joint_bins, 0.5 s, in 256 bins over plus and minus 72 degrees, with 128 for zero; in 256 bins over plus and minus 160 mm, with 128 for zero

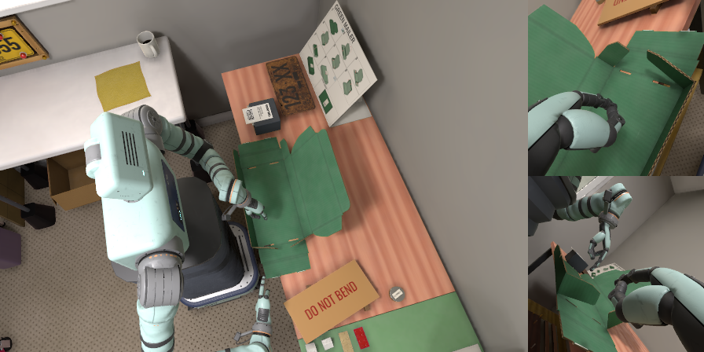R joints -27 39 8 104 146 -79 -75, 251 -294 934, 29 61 -74, 33 66 67, 0, tips 28 65 79, 24 92 102, 4 34 54. L joints 25 8 -54 122 64 -141 100, 276 -24 961, -22 9 -97, -90 36 24, 0, tips 28 -64 82, 24 -93 102, 4 -33 55. Torso joints 366. Base. Camera 278 -418 2202, 6 39 -92, 96 -27 -5

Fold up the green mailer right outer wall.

128 128 128 128 128 128 128 0 128 128 128 128 128 128 128 128 128 128 128 128 128 128 128 128 255 117 180 138 125 130 129 127 87 164 128 128 128 128
